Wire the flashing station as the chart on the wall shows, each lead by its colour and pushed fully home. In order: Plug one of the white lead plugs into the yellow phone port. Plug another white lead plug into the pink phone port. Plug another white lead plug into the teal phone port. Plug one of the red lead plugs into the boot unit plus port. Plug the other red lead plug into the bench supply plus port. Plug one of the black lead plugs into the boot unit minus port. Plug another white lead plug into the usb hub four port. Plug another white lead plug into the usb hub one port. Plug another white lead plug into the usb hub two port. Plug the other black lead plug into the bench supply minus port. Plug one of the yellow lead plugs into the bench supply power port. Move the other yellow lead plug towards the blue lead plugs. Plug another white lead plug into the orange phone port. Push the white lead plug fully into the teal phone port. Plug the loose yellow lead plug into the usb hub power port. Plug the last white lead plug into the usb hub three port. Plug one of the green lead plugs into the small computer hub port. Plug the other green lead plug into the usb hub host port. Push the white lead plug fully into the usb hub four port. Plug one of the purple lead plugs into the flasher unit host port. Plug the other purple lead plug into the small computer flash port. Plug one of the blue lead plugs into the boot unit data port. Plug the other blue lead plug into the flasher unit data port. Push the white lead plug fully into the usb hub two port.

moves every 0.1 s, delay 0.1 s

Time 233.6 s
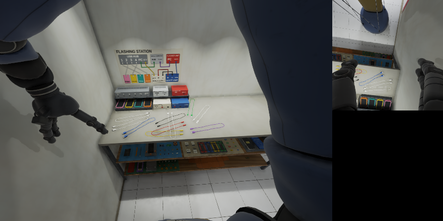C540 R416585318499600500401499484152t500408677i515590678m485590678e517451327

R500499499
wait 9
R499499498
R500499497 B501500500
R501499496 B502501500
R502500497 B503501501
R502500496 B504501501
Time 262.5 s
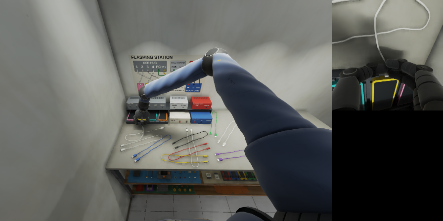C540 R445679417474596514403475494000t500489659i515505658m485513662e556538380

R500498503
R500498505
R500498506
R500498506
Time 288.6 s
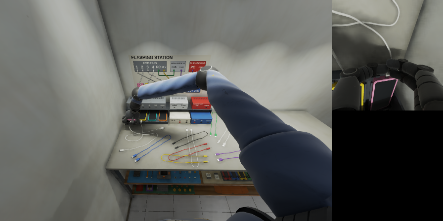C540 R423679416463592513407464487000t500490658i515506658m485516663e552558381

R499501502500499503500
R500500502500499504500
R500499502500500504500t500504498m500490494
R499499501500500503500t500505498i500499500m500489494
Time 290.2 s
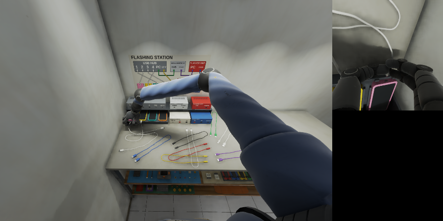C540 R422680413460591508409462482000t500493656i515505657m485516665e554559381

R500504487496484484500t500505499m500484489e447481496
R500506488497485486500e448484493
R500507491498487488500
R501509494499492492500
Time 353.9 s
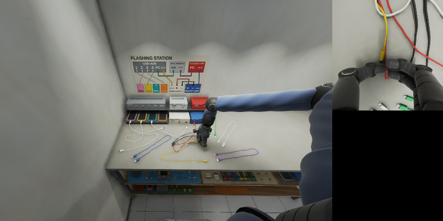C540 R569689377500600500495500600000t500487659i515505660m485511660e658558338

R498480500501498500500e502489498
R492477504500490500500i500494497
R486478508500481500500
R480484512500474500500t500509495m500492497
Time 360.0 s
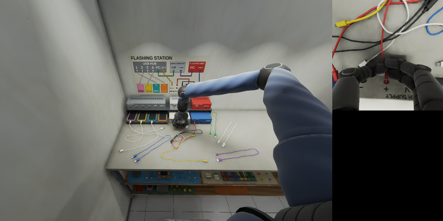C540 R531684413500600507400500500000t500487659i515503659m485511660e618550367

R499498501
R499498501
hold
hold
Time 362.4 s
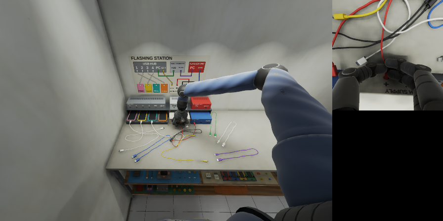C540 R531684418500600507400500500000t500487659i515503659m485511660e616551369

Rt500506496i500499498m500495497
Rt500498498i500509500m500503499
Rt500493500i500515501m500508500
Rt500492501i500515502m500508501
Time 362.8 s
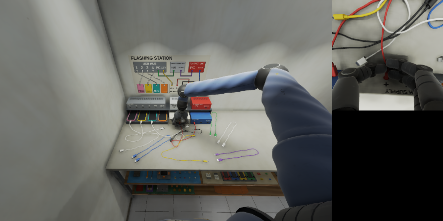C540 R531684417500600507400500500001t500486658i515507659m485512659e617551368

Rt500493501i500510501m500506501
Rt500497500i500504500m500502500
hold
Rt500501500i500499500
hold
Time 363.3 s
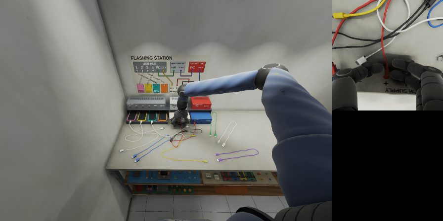C540 R530684417500600507400500500018t500479659i515520660m485519660e616551368

hold
R500488495e504493498
R500476490e507486496
R499471478500499500500e513486493
R497473466500496500500e514488492
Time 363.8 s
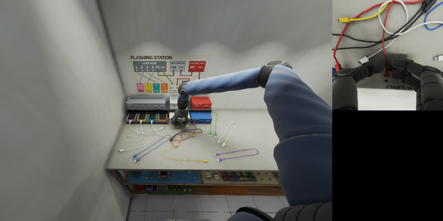C540 R531679415500600507400500500016t500480659i515519660m485519660e618546366

R491481459499485500500e511491494
R485488456497474500500t500496500i500504500m500504500e505492497
R481494458496468500500t500491500i500509500m500509500e497494501
R479498460496465500500e491496504
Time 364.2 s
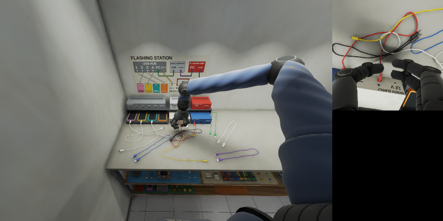C540 R527670399498600506402499479018t500479659i515519660m485520660e622541364

R479503463496466500500i500506500e489499506
R480509466497469500500e485504508
R484513472497474499500
R488515478498479499500
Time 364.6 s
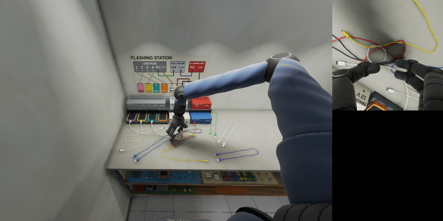C540 R519673383497600500425498434034t500471659i515528660m485528660e617541367

R491514484498485500500
R493510488499490500500
R496505493500495500500
hold
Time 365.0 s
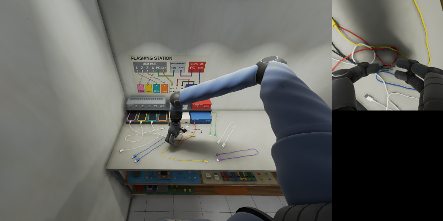C540 R515679375498600497444496417035t500471659i515528660m485528660e611544370

hold
hold
hold
R494502502500499500500
R490507505500498500500
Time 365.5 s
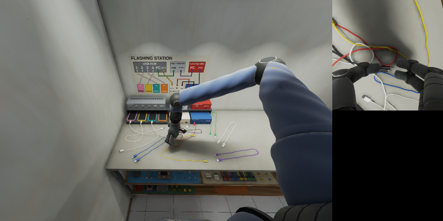C540 R514680375498600497445496417035t500471659i515528660m485528660e611545370

R489511506500498500500
R491513504500498500500
R495511502e493506503
R498508499
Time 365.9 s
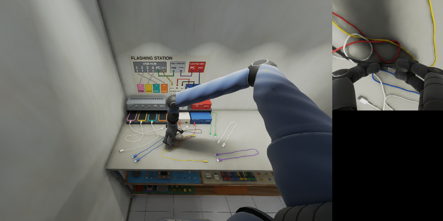C540 R511686378498600496447496415035t500471659i515528660m485528660e607548372

R497503494
R494501489
R492500487
R491500485t500499501
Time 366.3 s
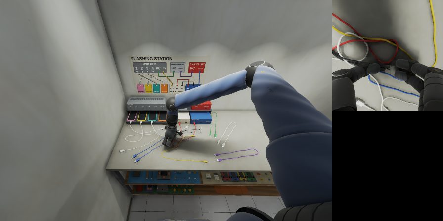C540 R509687376498600497447496415034t500471658i515528660m485528660e604549373

R490500484
R490500484
R491501484
R491500484
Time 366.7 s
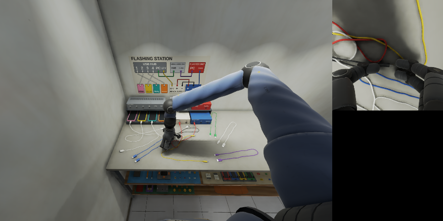C540 R505688369498600497447497415035t500470659i515528660m485528660e602551374

R490499485
R490499485
R492499486e493500502
R494499489
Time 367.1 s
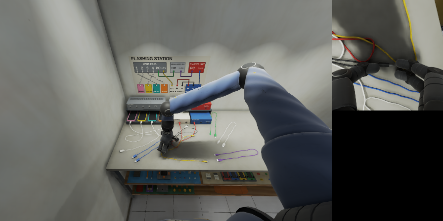C540 R501687363498600497447496415036t500470659i515528660m485528660e598552375

R496499493
Rt500501500
hold
hold
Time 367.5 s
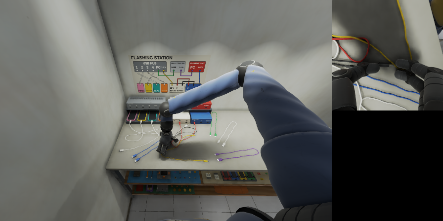C540 R500686361498600497447496415035t500470659i515528660m485528660e596550376

R499486499500498500500t500501500
R499475500500494500500
R501476502500481500500
R502484505500468499500e499482499
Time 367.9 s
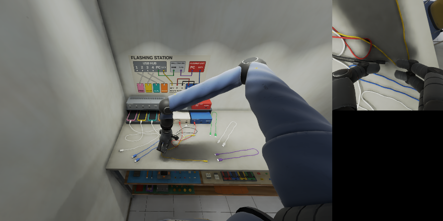C540 R500680362498600497454496411035t500471659i515528660m485528660e597546375

R503490506501461499500e495481500
R502493507501458500500t500496500i500503500m500504500
R503495507501457500500
R504498506501457500500i500503500
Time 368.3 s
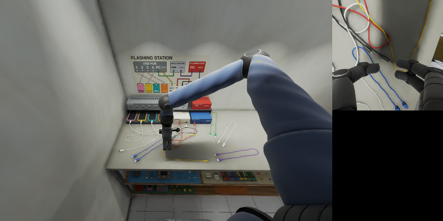C540 R502676365500600497513497401038t500469659i515530660m485530660e596539375

R504499506501458500500e498490499
R503502506501460500500e497490500
R502503505501465501500
R502503504501471501500
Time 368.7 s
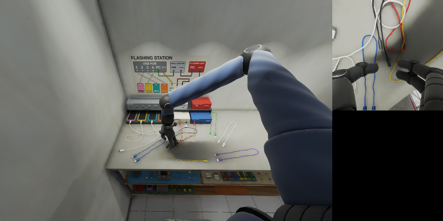C540 R504677368501600499569499428042t500467659i515532660m485532660e594535375

R502502502501478500500
R501501501501485500500
R500500500500492500500
R500499499500498500500
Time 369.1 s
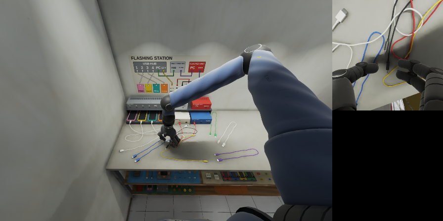C540 R505679369500600500587500451042t500467659i515532660m485532660e594534375

hold
R499499499
R499500499t500506500i500496500m500496500
R500506499500499500500t500513500i500488500m500488500
R501512500i500488500m500488500
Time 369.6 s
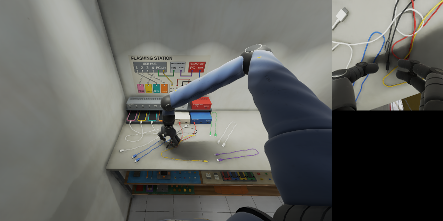C540 R505679369500600500588500452040t500468659i515531660m485531660e594534375

R502516500500499500500t500500499i500500499m500500499e500511501
R501517500t500501498i500499498m500499498e497511502
R500514499t500499500i500497500m500497500
R499509499t500502501i500496501m500496501
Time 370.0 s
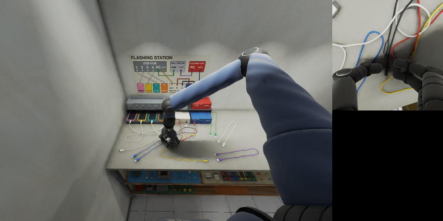C540 R505686370500600499588500453025t500476658i515524659m485524659e593538375

R499505498t500503501i500496501m500496501
R499500499t500503499i500498499m500499499
Rt500502500i500497500m500497500
Rt500503500i500496501m500495500
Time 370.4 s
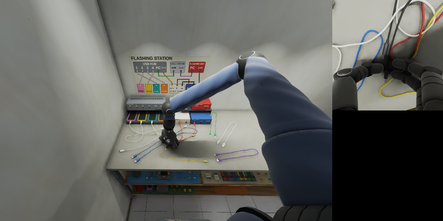C540 R506689370500600500588500453018t500479658i515520659m485519660e593541376

Rt500503500
Rt500504500i500502501m500495500
Rt500504500m500495500
Rm500495500
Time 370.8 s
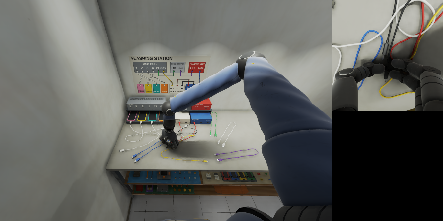C540 R506689370500600500588500453011t500483658i515518659m485514660e593541376

Rt500503500m500495500
Rt500504500m500499500
Rt500502498i500498500m500498498
Rt500506496i500495499m500495497
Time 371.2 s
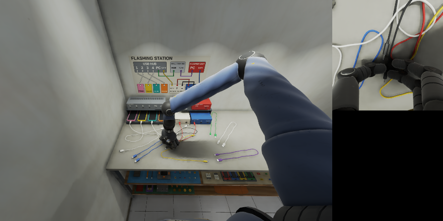C540 R506689370500600500588500453006t500486659i515519659m485510660e593541376

Rt500508494i500492498m500491496
hold
Rt500508495
Rt500509495i500497499
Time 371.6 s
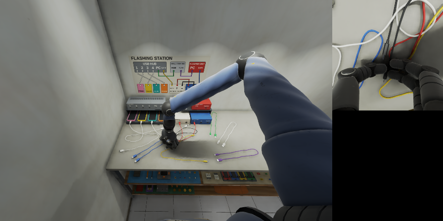C540 R506689370500600500588500453003t500487658i515513657m485511660e593541376

Rm500490495
Rt500509495
hold
hold
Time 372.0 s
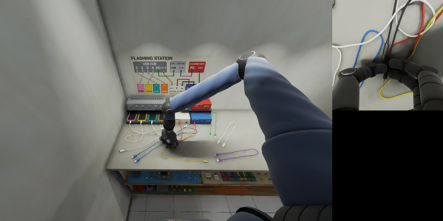C540 R506689370500600500588500453001t500487658i515512657m485511660e593541376

hold
hold
R497489495
R493479491
R482472486501504500500
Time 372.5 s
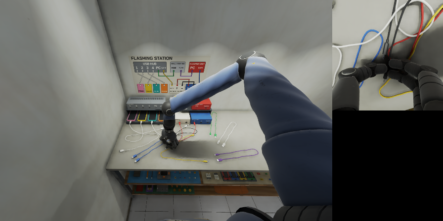C540 R505687369500600500588500453001t500488658i515512657m485511660e593540376

R471469482500509500500
R462471481500512499500e467486505
R456474482500514499500e461487506
R454476481500515500500e460491505
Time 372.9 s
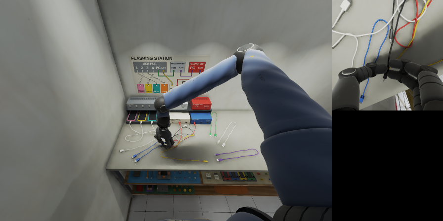C540 R494675363500600500582500443001t500488658i515512657m485511660e584532377

R455475482500515500500e462492504
R457473482499516500500e465491502
R461469484499517500500e470487500
R467463488499518501500e482484498
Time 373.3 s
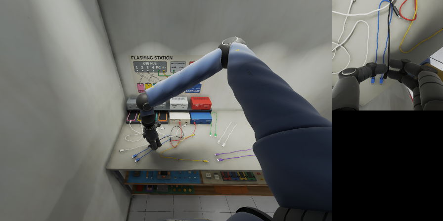C540 R475663355500600500566500425001t500488658i515512657m485511660e567527378

R475458493499519502500e494481496
R487454499499519502500e510478495
R497451504498519503500e520477492
R506450507498518503500
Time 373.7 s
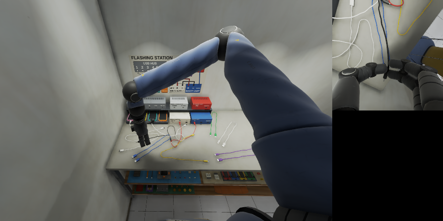C540 R465646352497600499542501409001t500488658i515511657m485511660e563518377

R511450510499517503500
R513451511499517504500
R513451511499517504500e539480487
R514451511499517503500e536478485
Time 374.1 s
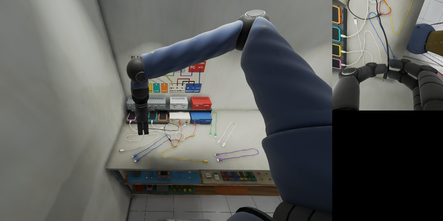C540 R468624357491600499516501401001t500488658i515511657m485511660e577508372

R514451511500516503500e534480484
R515452512500517503500e535484484
R516453513500517503500e534484483
R518454514500517503500e534485482
